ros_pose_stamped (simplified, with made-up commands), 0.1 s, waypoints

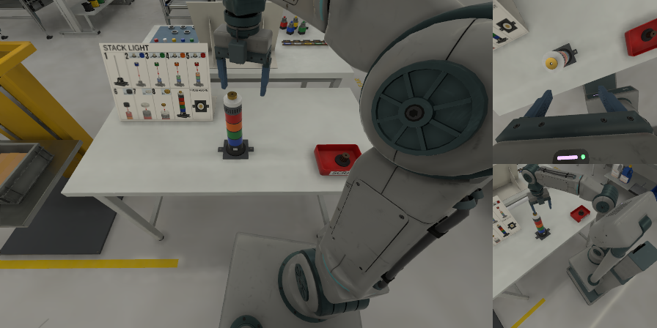R 421 233 1101, 0 0 -100, -15 -99 -1, 90. Base. Head 9 54. Camera -5 161 1373, 58 9 -81, 15 -99 0
pose: {position: {x: 0.4208, y: 0.2330, z: 1.1009}, orientation: {x: -0.997, y: 0.073, z: -0.002, w: 0.002}}
gripper: {position: 0.0897}
base: {forward: 0.0000, left: 0.0000, turn_left: 0.000}
head: {pan: 0.151, tilt: 0.948}

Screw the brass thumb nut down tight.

pose: {position: {x: 0.4091, y: 0.2237, z: 1.1041}, orientation: {x: -0.997, y: 0.071, z: 0.000, w: 0.001}}
base: {forward: 0.0012, left: 0.0000, turn_left: 0.000}
head: {pan: 0.142, tilt: 0.948}
